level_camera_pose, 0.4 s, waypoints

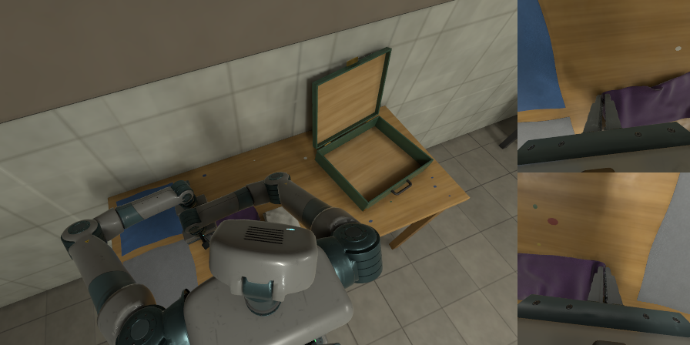R -257 1154 391, 7 100 5, -92 8 -39, 4. L -297 1153 479, 11 99 -6, 91 -8 40, 8. Base. Camera 1168, -3 84 54, 100 4 0
R436788348507600505408508461004 L426788370511599494591492540008 B500500500

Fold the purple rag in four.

R432787346506600507408508461004 L422787368511599493591493540004
